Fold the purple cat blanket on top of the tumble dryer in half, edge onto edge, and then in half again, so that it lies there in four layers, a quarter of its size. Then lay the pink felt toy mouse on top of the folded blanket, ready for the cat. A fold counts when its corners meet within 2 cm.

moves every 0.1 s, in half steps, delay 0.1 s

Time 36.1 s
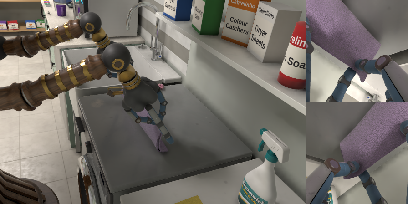C531 R508639451547586520579449534002t500493676i616499677m500514678r385500677e378609415 L474639532548585520421552467002t500508675i624501674m501486676r385500677e341608525

R433564470502500498500 L432568478
R431564470 L432566476
R429558470 L428562474
R429552470500500502500e445478422 L428556476
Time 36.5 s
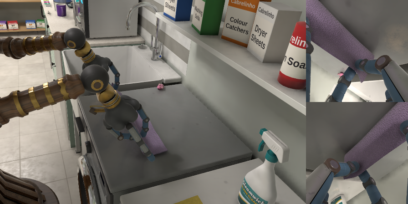C531 R494653445548585520579448533002t500493676i616499677m500514678r385500677e363606395 L460652526548585520422552467002t500508675i624501674m501486676r385500677e327609540

R435542471498500502500e454478436 L432546476498500504500
R444530475498500502500e462480451 L440534479
R454522480498500504500 L453526486498500504500
R469516485 L467518491
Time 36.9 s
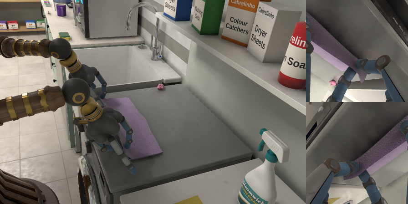C531 R482661440546586519580450534002t500493676i616499677m500514678r385500677e354602384 L448660522547586520421551467002t500508675i624501674m501486676r385500677e320608549

R485506491 L484510497498500502500
R494500497
hold
L496500502
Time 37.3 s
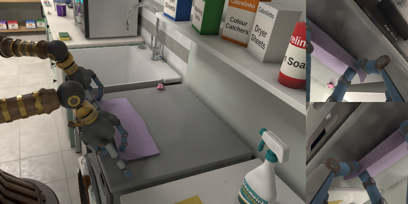C531 R480662439546587519580450534002t500493676i616499677m500514678r384500677e353601383 L446661521546587519420550466002t500508675i624501674m501486676r385500677e319608550

Rt500515489i501501500m500470479r498500499 Lt500487490i503499498m499525482r498500499
R498496496t500499496i511501494m500488489r488500494 L494498503t500501497i509499494m499509492r488500494
Rt500484501i520501489m500513499r480500488 Lt500522503i517499488m499486501r480500488
R496494498t500471504i527500482m500526502r475500484 L496498502t500528504i515500489m499474503r475500484
Rt500472504m500530504r481500486 L496496500t500525504m500471505r481500486
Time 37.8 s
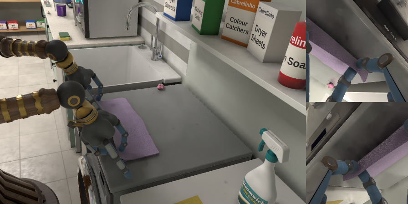C531 R480661439546587519580450534014t500484675i630500669m500517675r370500669e353601382 L446661521546587519420550466018t500520676i634500668m500482674r370500669e318608550

R496494500t500481502i511500491m500518503r489500492 Lt500515502i506500495m500483503r488500491
R494488499t500493500r495500496 L494490499500500502500t500506501i508500493e504500506
R488472497498500502500m500501500 L486472497498500504500
R485456491497498506500 L484458495499504506500
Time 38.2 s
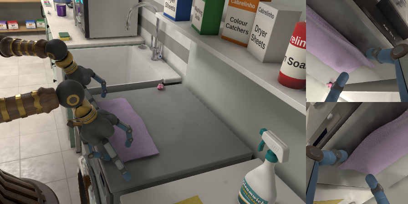C531 R479659438546587519580451534062t500459679i645500658m500541679r354500658e352601382 L445659521545587519420549466061t500540679i644500660m500460679r354500657e319608551

R488442479493492509500m500499500 L488454501503514512500i501500499
R501440466489486511500 L495458508506522518500
R518454454485478511500r499500499 L505472514508528517500
R532466449481474512500e559518527 L513484515508532517500
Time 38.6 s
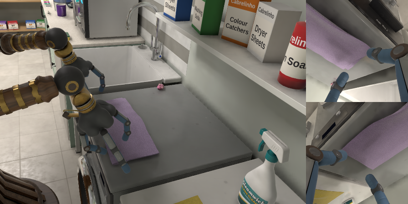C531 R478648432539591516580458543061t500459679i645500658m500540679r355500659e357602384 L443650521539591516412542478061t500541679i646500658m500460679r354500657e322608547

R538472449481472512500e566518539 L514492519509532515500
R538472451483472512500r498500498e567520552 L514494519509530513500
R536472449485472511500 L514496519507530513500
R530476455487474509500 L512496517505528514500
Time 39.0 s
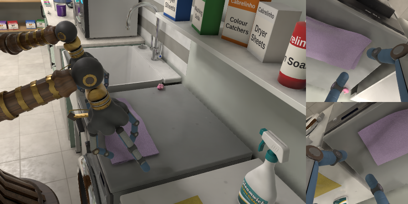C531 R486642421527595512571471564061t500459679i645500658m500540679r356500659e371606394 L446649525532594513405531503061t500541679i646500658m500460679r354500657e327609541

R520484470489482507500 L507496511505520508500
R511490483492490505500 L505498508502512504500
R509490485494492503500e526504540 L501498508502508504500
R509490485494492503500e525502530 L501498506502508504500
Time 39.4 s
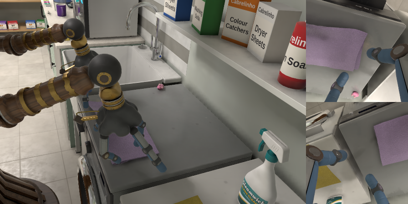C531 R491639414521597510564479574061t500459679i645500658m500540679r356500659e379608406 L448649527527596511405525517061t500541679i646500658m500460679r354500657e330609537

R505494488494494503500e521500516 L502498504502508504500
R503496488496494502500e517496485 L504498506500508504500
R509492483494492503500e522492450 L503498508500510504500
R516486477494486504500e539480412 L505498510502514504500
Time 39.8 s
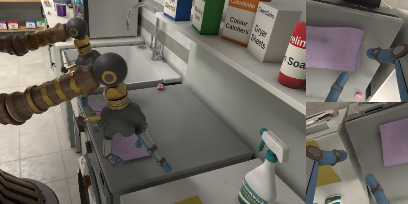C531 R492638411518598508560483578061t500459679i645500658m500540679r356500659e384608403 L449648528525596510405522524061t500541679i646500658m500460679r354500657e332609534

R523482468493480507500e551470395 L509498511503520508500
R527480462493478509500e556464403 L511496513503524510500
R527480464495478508500e557460413 L513498517503528510500
R522482470495482508500e548460424 L514498519503532512500
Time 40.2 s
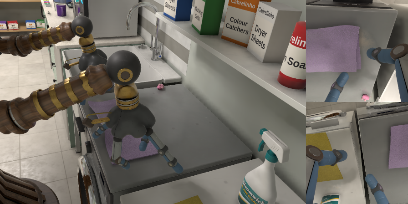C531 R498635404511599504548491587061t500459679i645500658m500540679r356500659e395600383 L452648530521598508409516539061t500541679i646500658m500460679r354500657e338609528

R509488483496490504500e526476456 L514496521503534512500
R500494496 L514494521503534510500
L514496521503534510500
L514496521501534512500
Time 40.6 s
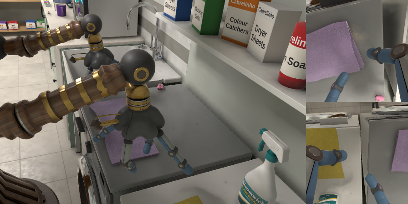C531 R500633401507600503542494590061t500459679i645500658m500540679r356500659e399597377 L455648535514599505422508562061t500541679i646500658m500460679r354500657e347607521

L516498519501534512500
L516496519501534510500e550484470
L516496519499534510500
L515496517499534510500
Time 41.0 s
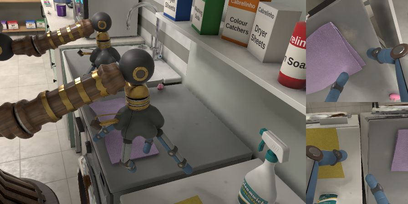C531 R500633401508600503542494590061t500459679i645500658m500540679r356500659e398597377 L459647539506600502441502580061t500541679i646500658m500460679r354500657e357604515

L514498521499532508500
L512496519499528506500
L505496512498516504500
hold
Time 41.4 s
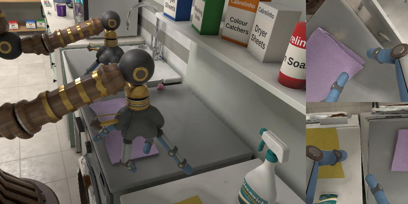C531 R500633401508600503542494590061t500459679i645500658m500540679r356500659e398597377 L462647542500600500460500592061t500541679i646500658m500460679r354500657e365601515

hold
hold
L499516488498500498500
L502532474494500497500
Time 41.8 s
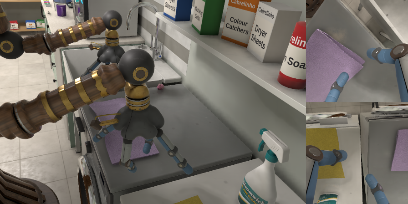C531 R500633401508600503542494590061t500459679i645500658m500540679r356500659e398597377 L462647542500600500461500592061t500541679i646500658m500460679r354500657e364601515

L503546464492500495500
L505552461492500495500
L503554470494500497500
L500552480494500497500
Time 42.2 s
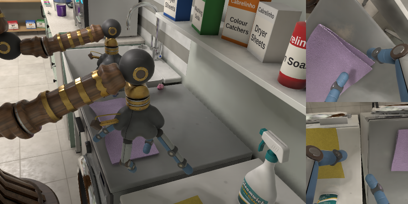C531 R500633401508600503542494590061t500459679i645500658m500540679r356500659e398597377 L464658534502600494461506592061t500541679i646500658m500460679r354500657e361602515

L499544490
L498532498
L498514500e501498494
hold
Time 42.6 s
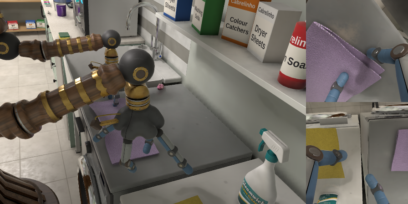C531 R500633401508600503542494590061t500459679i645500658m500540679r356500659e398597377 L464666532503600493461508592060t500540679i646500658m500459679r354500658e360603516

hold
hold
Lt500498500m500502500
L498506500498498498500t500496500m500504500
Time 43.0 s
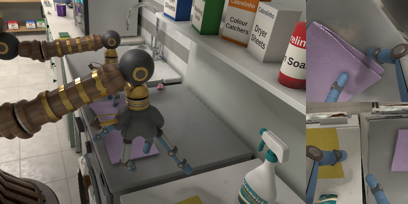C531 R500633401508600503542494590061t500459679i645500658m500540679r356500659e399597377 L464666532503600493461508592060t500540679i646500658m500460679r354500658e360603515

L498504498496498498500
L498502496t500496500m500504500
L498502496t500496500m500505500
L498502496498500498500
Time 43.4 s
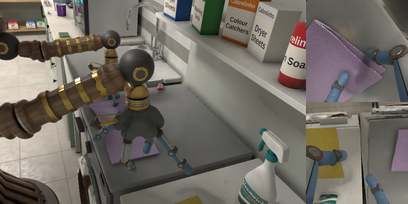C531 R500633401508600503542494590061t500459679i645500658m500540679r356500659e399597377 L464666531504600492460509591051t500535678i646500658m500464679r354500658e360603515

L498502496496500498500t500496500m500504500
L498502498m500504500
L498504498t500497501m500504501
L500502496t500497501m500505500
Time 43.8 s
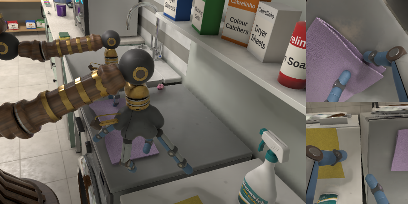C531 R500633401508600503542494590061t500459679i645500658m500540679r356500659e398597377 L465666530504599490460511591043t500530678i646500658m500468679r354500658e360603515

L500502496498500498500t500497501m500505500
L498504496t500495500m500506500
L498504498496500498500t500495500m500505500
L498504496t500495500m500506499
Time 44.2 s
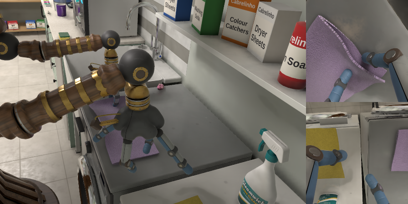C531 R500633401508600503542494590061t500459679i645500658m500540679r356500659e398597377 L465666529506599489460513591032t500525679i646500658m500473679r354500658e359603515

L498504498t500496500m500506499
L498504498498502500500t500496500
L500502496496502498500t500496500m500502500
L498502496496500498500t500496500m500499500
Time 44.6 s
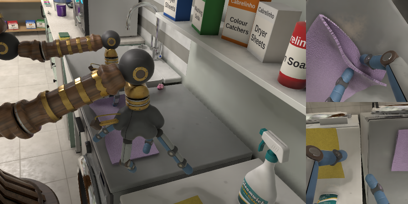C531 R500633401508600503542494590061t500459679i645500658m500540679r356500659e398597377 L466666528506599486461515591022t500520679i646500658m500478679r354500658e359603515

L498504498t500495500
L498504498496500498500t500496500
L500502496t500496501
L498502498498500498500t500496500
